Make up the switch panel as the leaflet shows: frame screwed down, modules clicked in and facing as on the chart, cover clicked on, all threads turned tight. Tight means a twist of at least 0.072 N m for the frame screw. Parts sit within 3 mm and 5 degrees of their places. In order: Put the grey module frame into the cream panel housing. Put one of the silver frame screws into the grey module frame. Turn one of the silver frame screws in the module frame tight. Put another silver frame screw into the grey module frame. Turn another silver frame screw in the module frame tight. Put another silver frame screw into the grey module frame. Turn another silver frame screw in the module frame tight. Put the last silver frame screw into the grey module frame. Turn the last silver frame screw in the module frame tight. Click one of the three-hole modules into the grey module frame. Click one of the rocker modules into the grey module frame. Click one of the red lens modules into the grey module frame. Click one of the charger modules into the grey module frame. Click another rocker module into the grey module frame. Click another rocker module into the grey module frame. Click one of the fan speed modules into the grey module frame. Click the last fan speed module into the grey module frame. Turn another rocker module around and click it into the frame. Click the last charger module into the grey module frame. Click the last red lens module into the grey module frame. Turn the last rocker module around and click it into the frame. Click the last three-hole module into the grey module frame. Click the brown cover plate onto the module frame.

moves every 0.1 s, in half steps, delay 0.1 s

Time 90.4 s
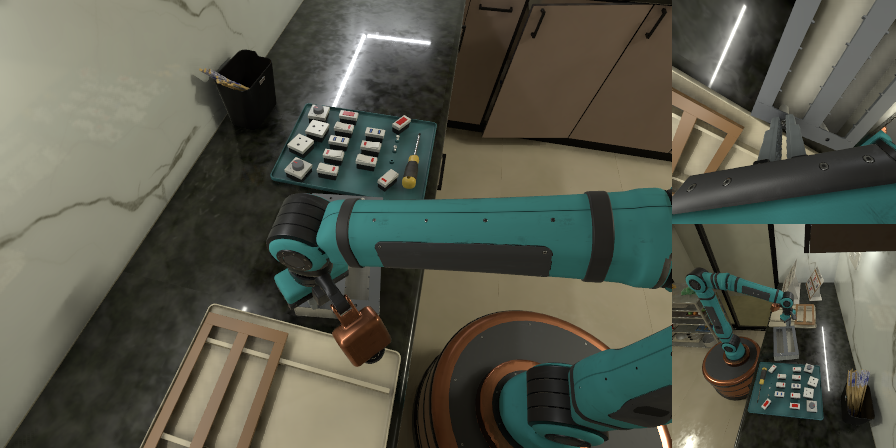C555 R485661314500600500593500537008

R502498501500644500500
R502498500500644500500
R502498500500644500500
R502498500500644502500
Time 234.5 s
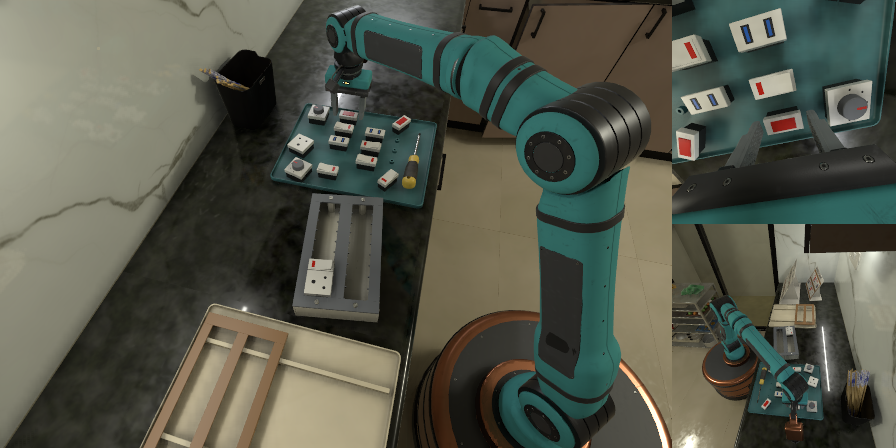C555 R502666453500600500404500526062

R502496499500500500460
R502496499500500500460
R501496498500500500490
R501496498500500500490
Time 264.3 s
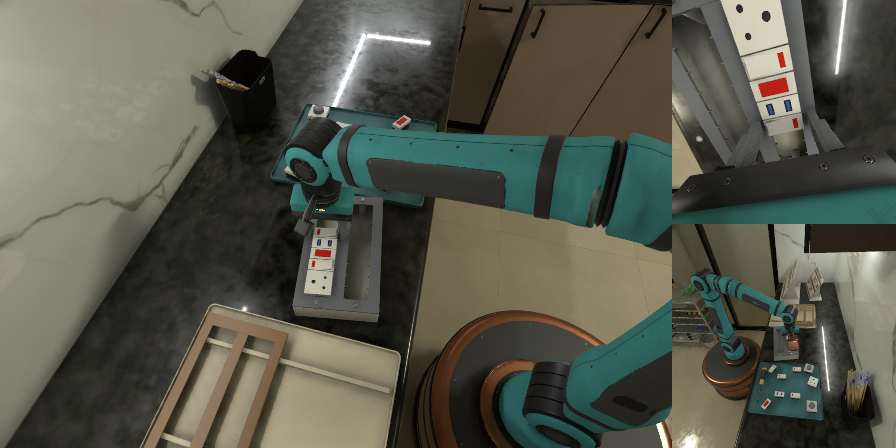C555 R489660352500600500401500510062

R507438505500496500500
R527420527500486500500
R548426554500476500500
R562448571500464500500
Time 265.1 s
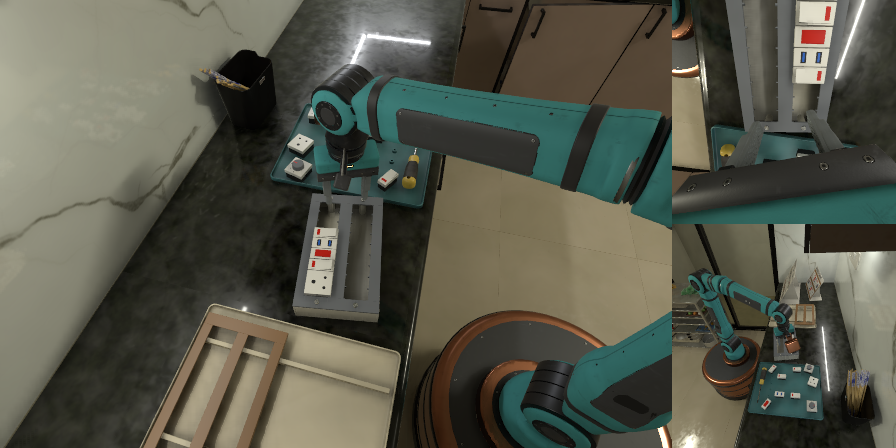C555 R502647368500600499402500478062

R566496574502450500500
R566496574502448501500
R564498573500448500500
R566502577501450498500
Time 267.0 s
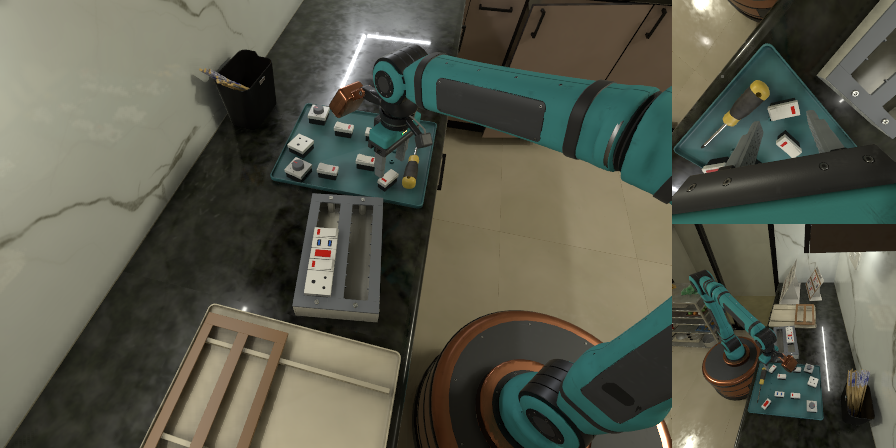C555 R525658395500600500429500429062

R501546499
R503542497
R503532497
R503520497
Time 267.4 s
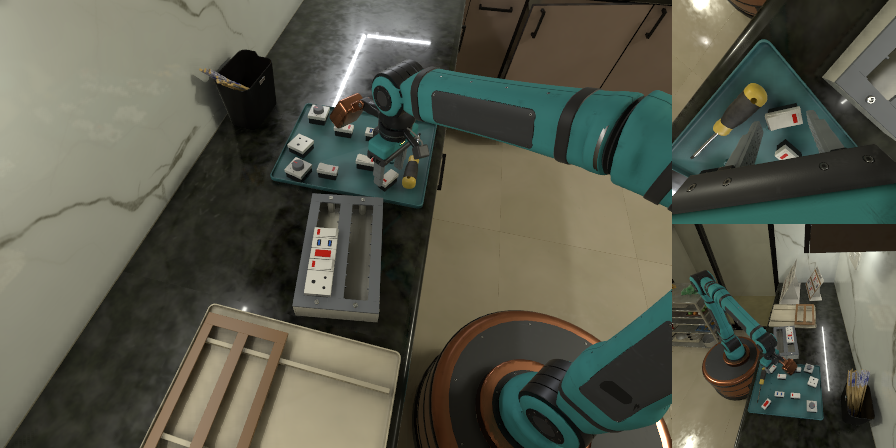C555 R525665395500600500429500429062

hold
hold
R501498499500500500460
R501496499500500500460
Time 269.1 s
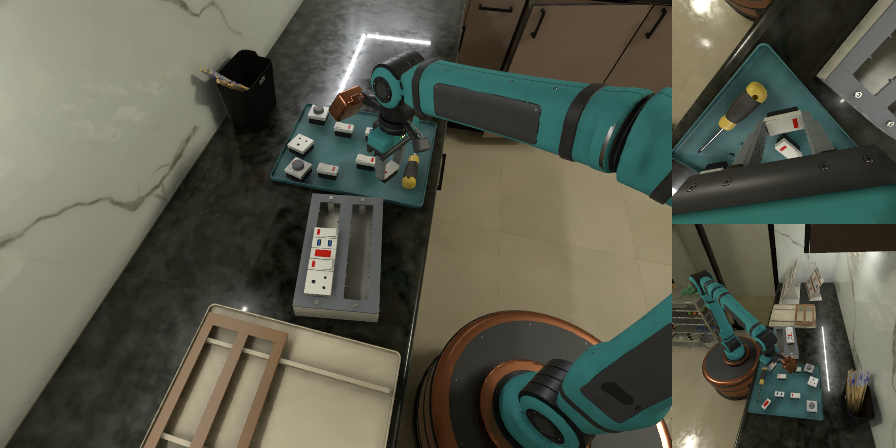C555 R523655393500600500426500433049

R452432446500544500500
R444460436500548500500
R440480433500550500500
R438490429500550500500
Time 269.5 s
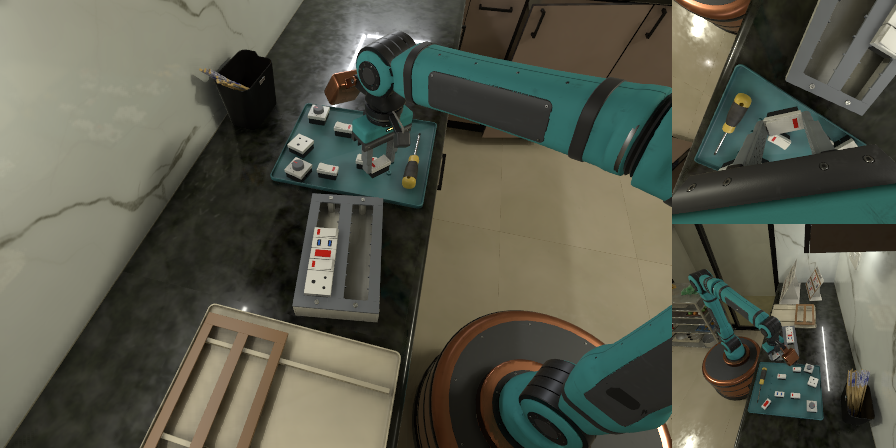C555 R515646384500600500411500454049

R437494430500550500500
R437496429500550500500
R436498429499550502500
R434498429499550502500
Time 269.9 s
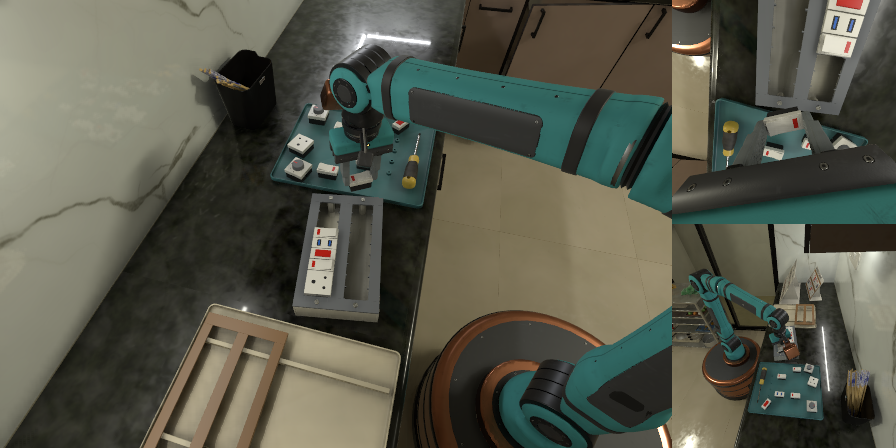C555 R504646373500600500402501481049

R434500428500550502500
R434504428500542500500
R439512431500532500500
R453522447
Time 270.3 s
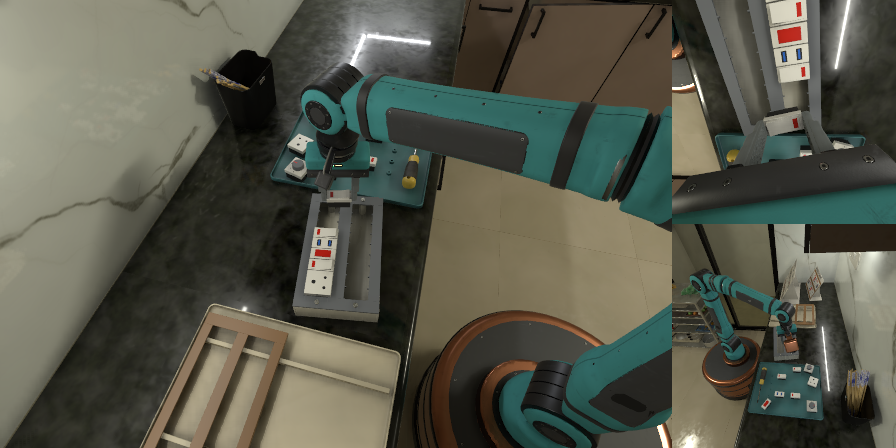C555 R493647362500600501400500506049

R472528466
R488522483
hold
hold
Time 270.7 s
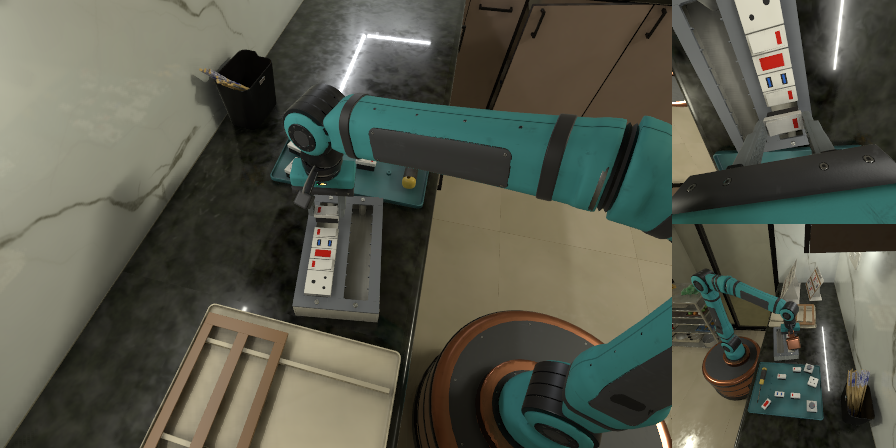C555 R489651358500600500400500510049

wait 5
R502500498
R502506498500502500500
R502510498
R500512498
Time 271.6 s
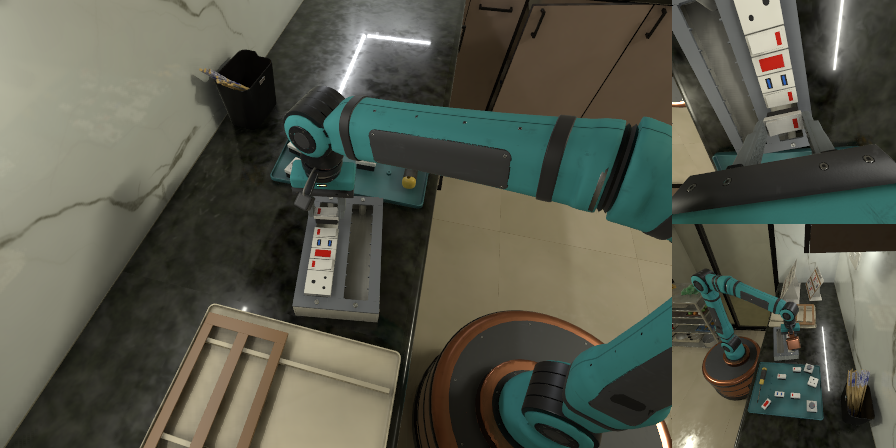C555 R489651358500600500400500510049

R500512498
R500512498
R502512498
R502512498
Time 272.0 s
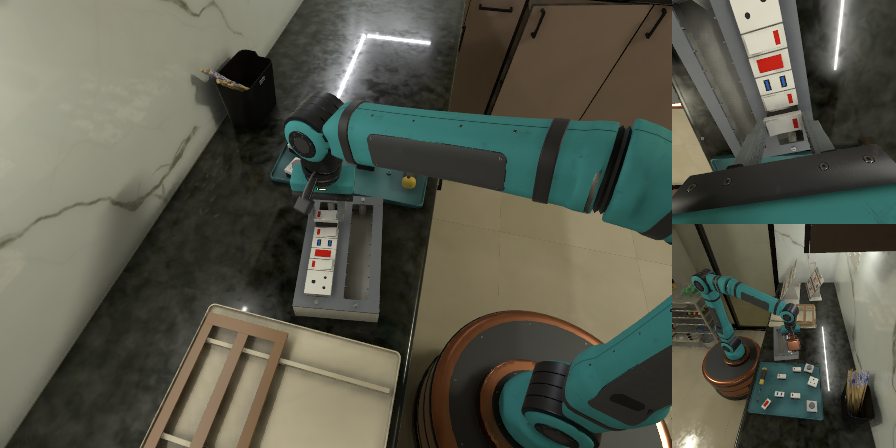C555 R489654358500600500401500510049

R502512498
R502512498
R502512498
R502512500
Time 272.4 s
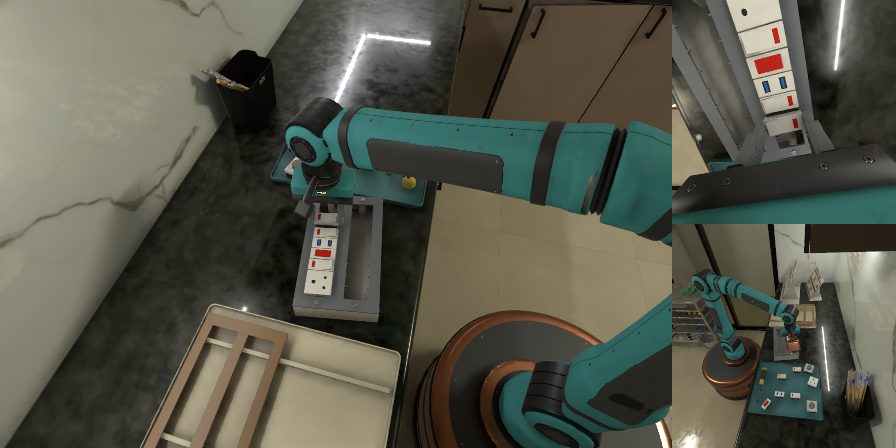C555 R489656358500600500401500510049

R502512500
R502514498
R502516498
R502516498
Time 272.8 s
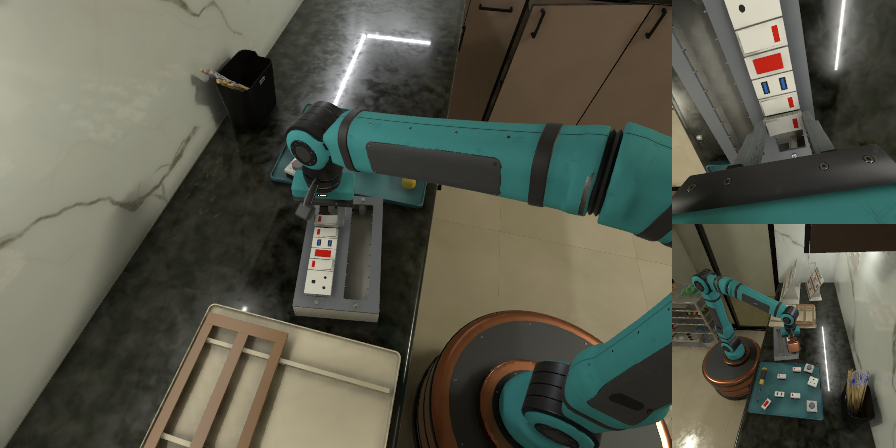C555 R489659358500600500401500510049

R502514498
R502518498
R502522498
R502524498
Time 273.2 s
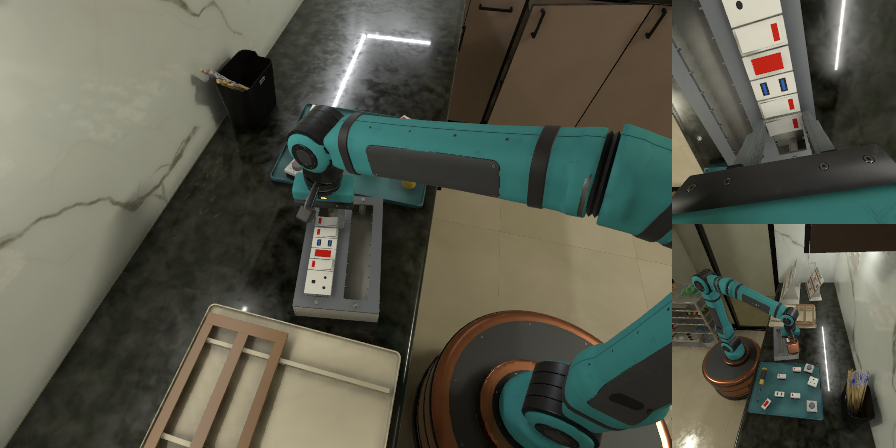C555 R489660358500600501401500510049

R502522498
R502524498
R502498498500500500500
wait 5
R502498498500500500513
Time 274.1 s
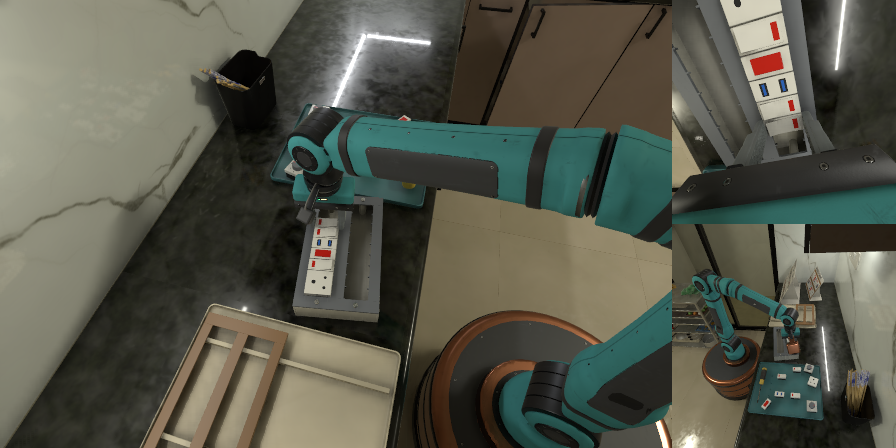C555 R489660358500600500401500510049

hold
hold
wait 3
R500468500
R499438506500502500500
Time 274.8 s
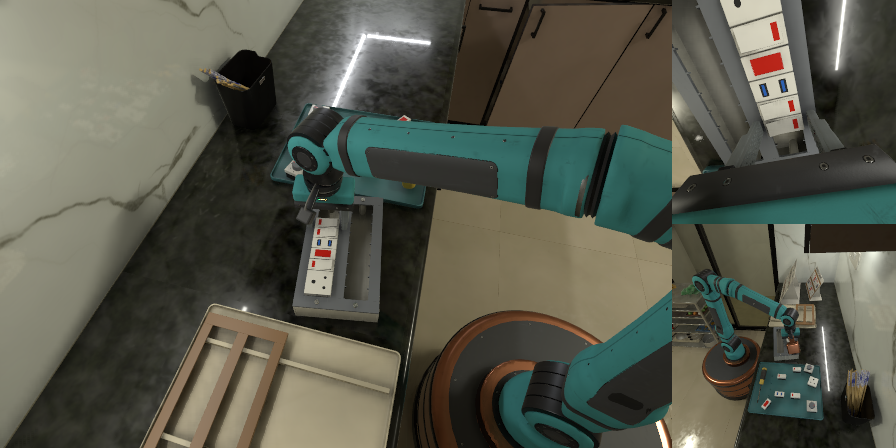C555 R489661358500600500401500510062

R488420535500508500500
R473424569500516500500
R459448601500526500500
R450470622500534500500
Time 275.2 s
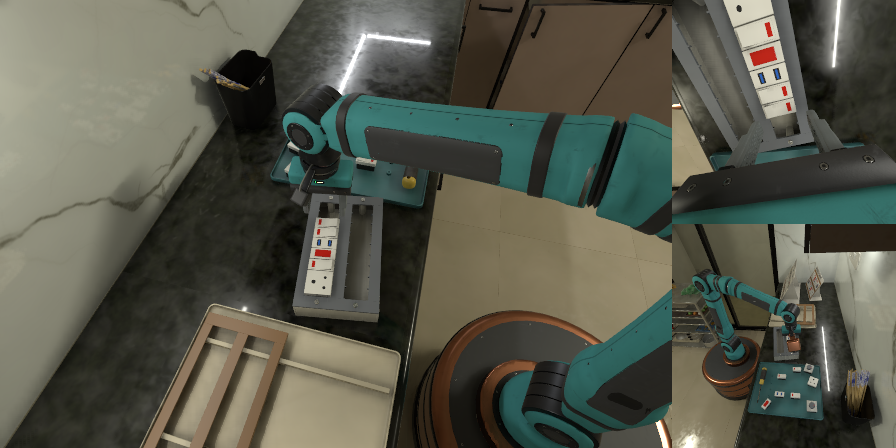C555 R487649364500600500401500515062

R450486631500540500500
R449496635500542500500
R449502632500540500500
R451508624500538500500
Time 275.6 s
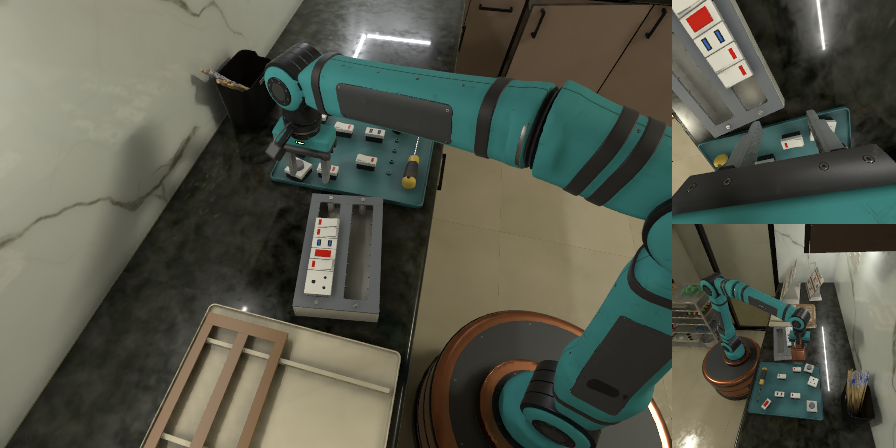C555 R478647385500600500407500536062

R460522604503530501500
R469536582503520501500
R480542552
R490542527500504500500
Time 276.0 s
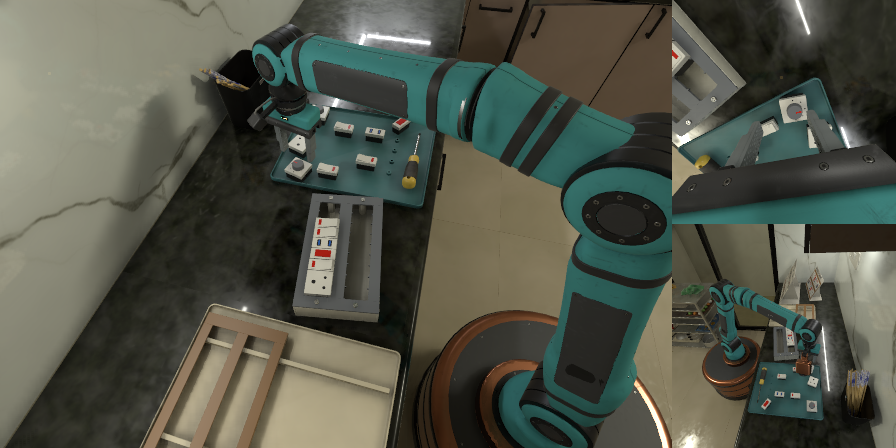C555 R471651402500600500414500551062

R498528508500502500500
R501514502
hold
R502498499
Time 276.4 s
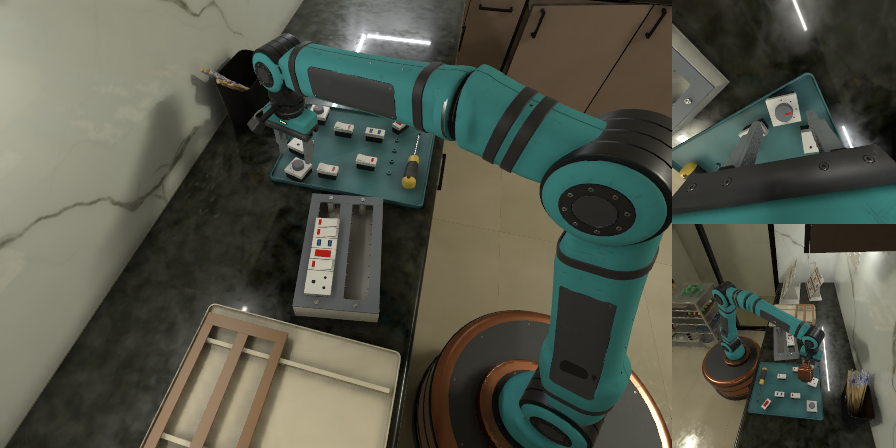C555 R471656405500600500415500552062

hold
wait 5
R501510497
R501526497
R502540496
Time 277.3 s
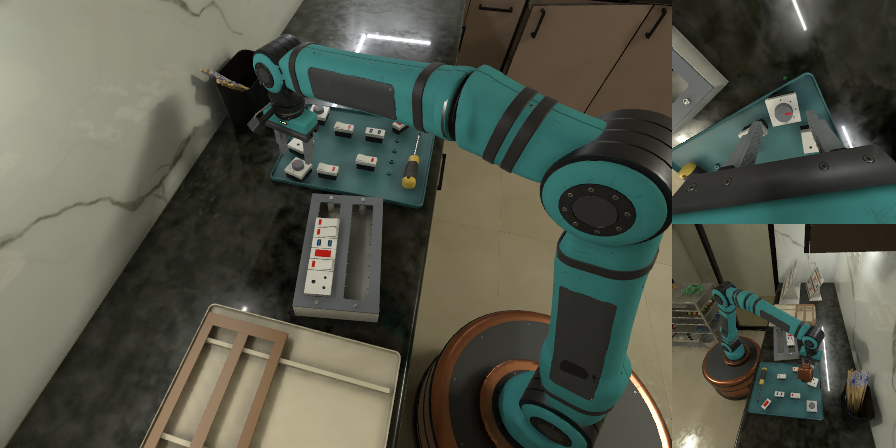C555 R471657405500600500415500552062

R502546496
R502542496
R502534499
R502520499
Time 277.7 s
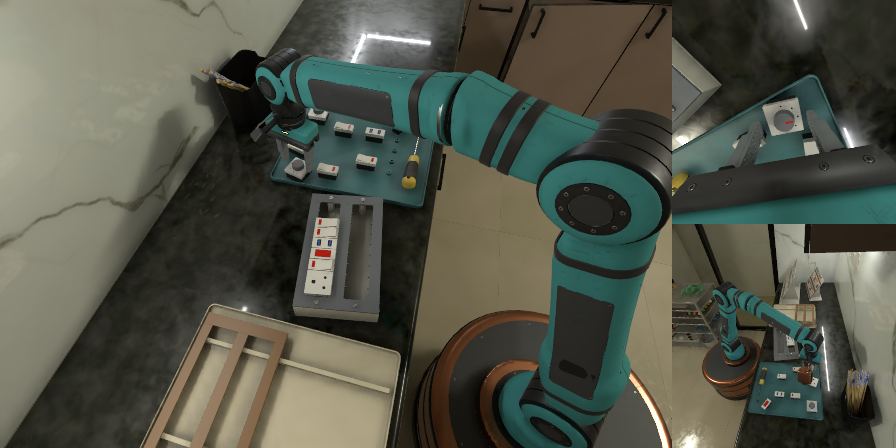C555 R471664404500600500415500552062

hold
hold
R501498497501500502460
R501498497501500502460
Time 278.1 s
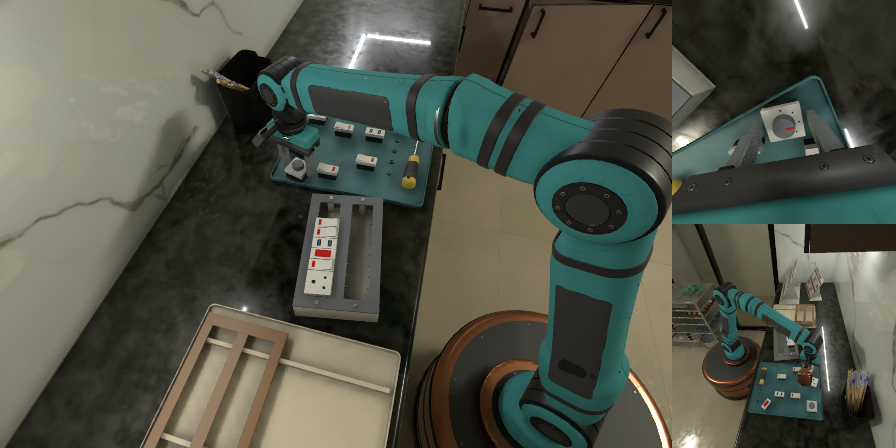C555 R471666404500600500415500552060

R501498497500500500460
R502498499500500500490
R502498499500500500490
R502496499500500500490
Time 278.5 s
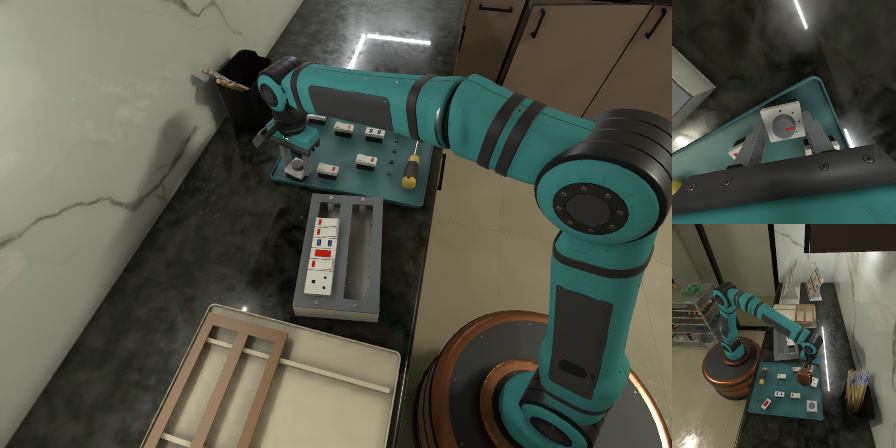C555 R470667404500600500415500552049

hold
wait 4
R502470499
R502440496
R509406485501494502500
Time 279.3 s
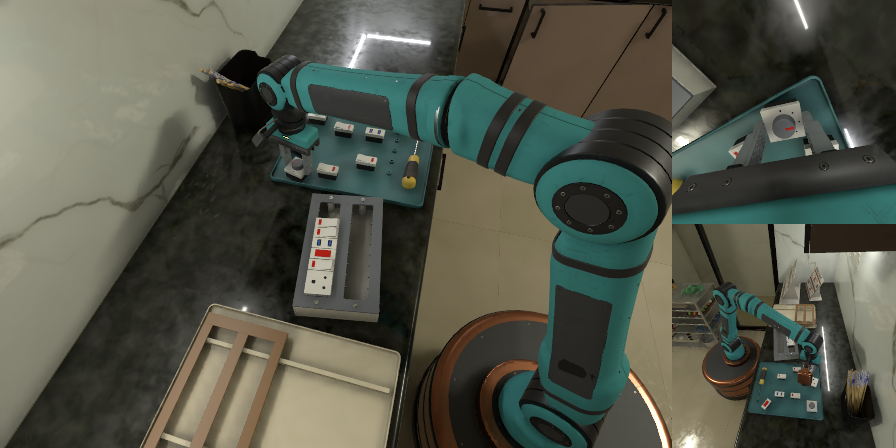C555 R470663404500600500415500552049

R516392469501486502500
R532402441500474500500
R546424416500464500500
R559456392500458500500
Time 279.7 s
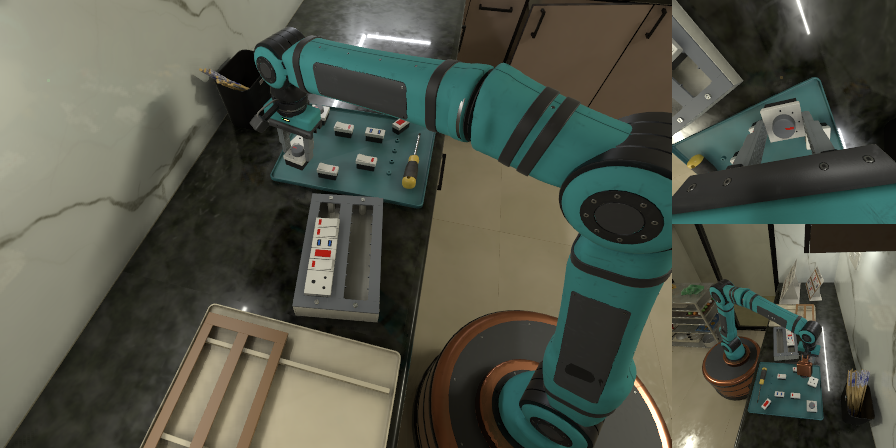C555 R474648397500600500409500542049

R563476383500458500500
R563492381500458500500
R561500388500462500500
R553506402500470500500
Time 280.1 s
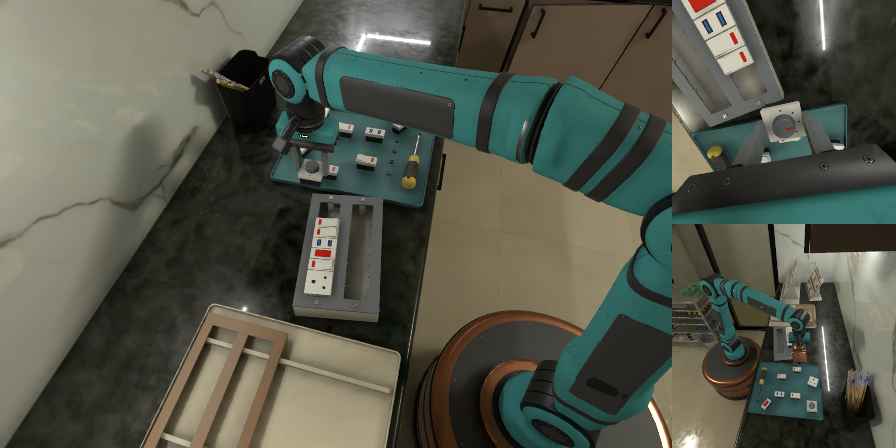C555 R484646379500600501402500519049

R545512418500480500500
R532522443
R520528465
R510522483498498500500
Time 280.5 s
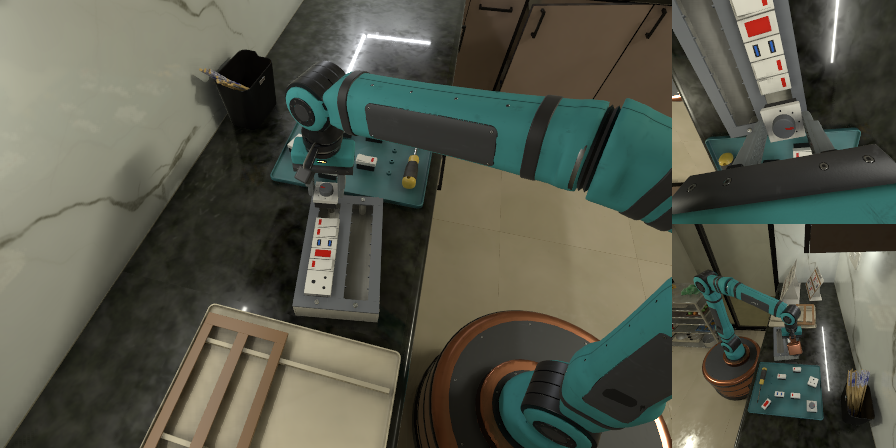C555 R490649368500600501401500510049

hold
hold
hold
hold
hold
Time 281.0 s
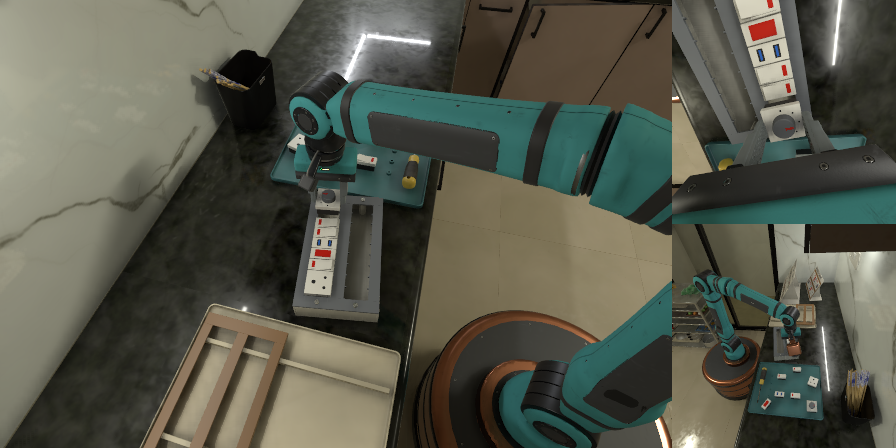C555 R490651367500600500400500510049

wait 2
R502500498
R500504498
R500508498
R502510500
R502512500
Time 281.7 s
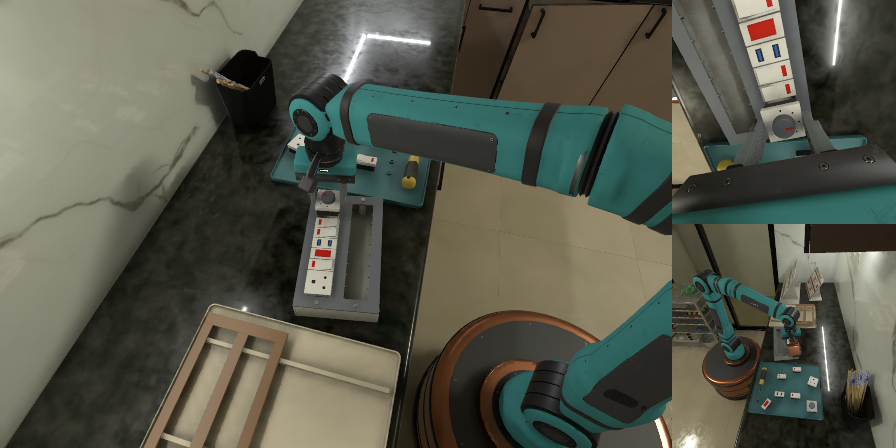C555 R490652367500600500400500510049

R502512498
R502512498
R502512498
R502512498
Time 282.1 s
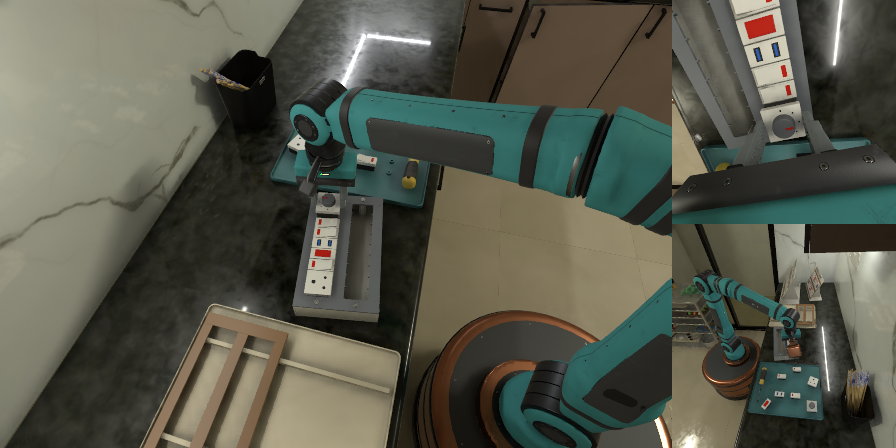C555 R490655367500600500400500510049

R502512498
R502512498
R502512498
R502512498
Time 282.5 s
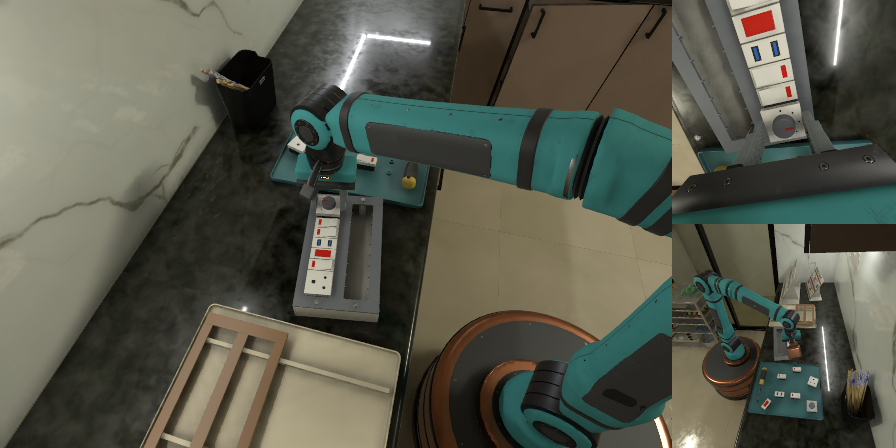C555 R490657367500600500400500510049

R502516498
R502516498
R502516498
R502516498
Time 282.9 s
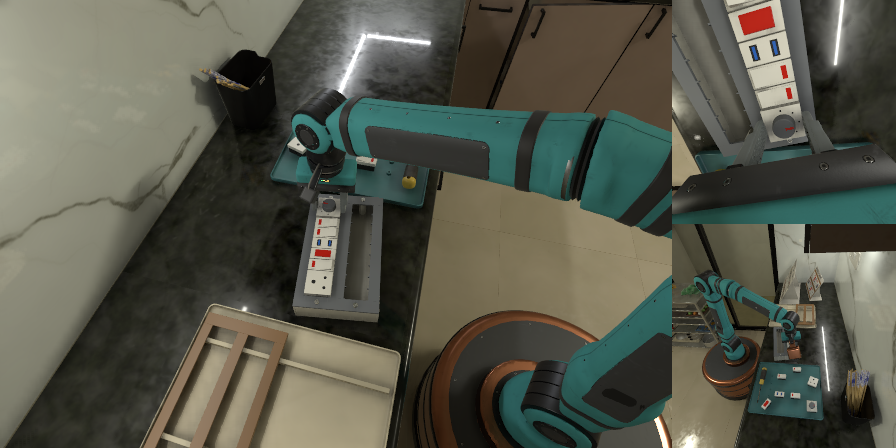C555 R490659367499600500400499510049

R502520498
R502522498
R502524498
R502522498
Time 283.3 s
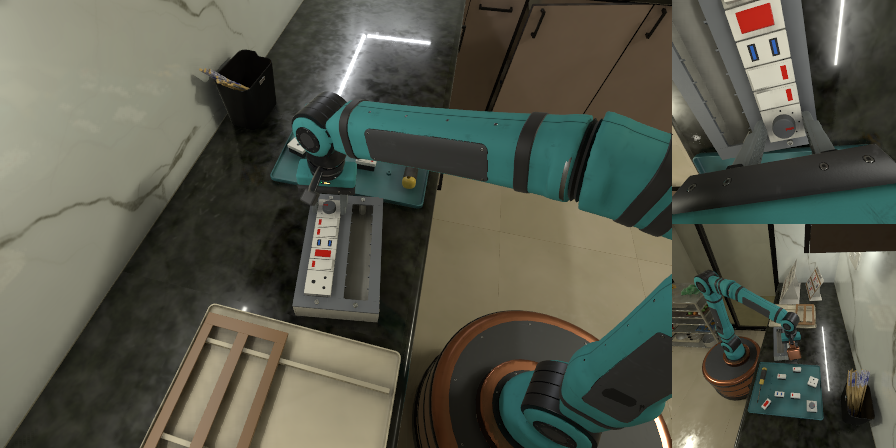C555 R490660367500600500400500510049

R502498498
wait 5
R502498498500500500513
hold
hold
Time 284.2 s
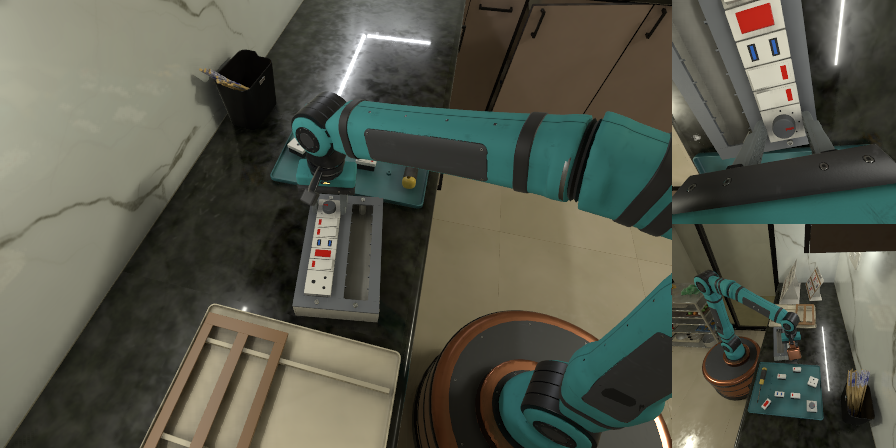C555 R490660367500600500400500510061

hold
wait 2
R502468500
R501442506
R497422534
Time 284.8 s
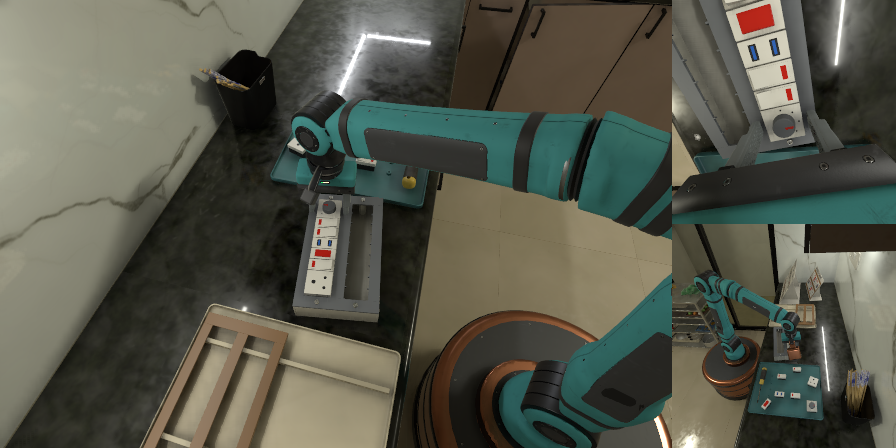C555 R490657367500600500400500510062

R493424571500502500500
R489446612500504500500
R488468638500506500500
R487486654500508500500
